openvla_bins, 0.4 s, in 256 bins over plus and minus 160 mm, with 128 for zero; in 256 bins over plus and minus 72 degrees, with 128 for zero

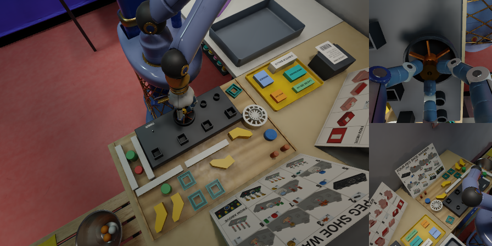R -3 -47 703, 9 43 90, 16 -90 41, 22, tips 0 -20 146, 17 8 146, -16 8 146. Base. Camera 726, -6 -40 -92

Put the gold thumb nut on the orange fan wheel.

129 128 128 130 133 140 13 128 128 128 129 127 128 128 128 128 128 128 128
